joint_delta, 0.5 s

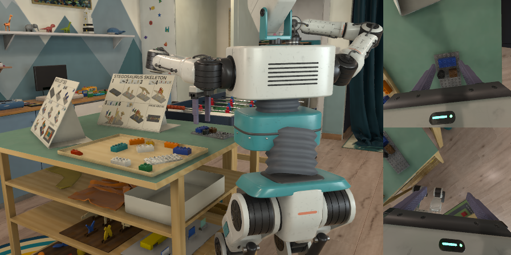R joints 127 52 -99 114 -61 99 -116, 369 -218 232, 0 0 -100, -2 -100 0, 128. L joints 98 29 -101 82 -82 84 89, 529 149 63, 0 0 -100, 61 -80 0, 74. Torso joints 249. Base. Camera -1087 533 394, 96 -20 -22, -21 -98 -2

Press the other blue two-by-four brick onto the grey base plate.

R502502501504501500503500 L506502503505503505503500 B495500500
